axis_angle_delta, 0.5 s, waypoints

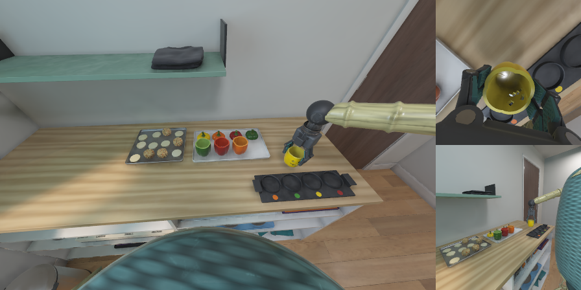R 630 -257 923, 1 0 -100, -73 -69 -1, 75. Base. Head 11 45. Camera 130 14 1437, 69 13 -71, 19 -98 0

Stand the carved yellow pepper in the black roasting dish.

position: -4.3 -6.8 -0.2; rotation: -0.05 0.03 1.00 15.9; gripper: 7.0
base: 0.0 0.0 0.0
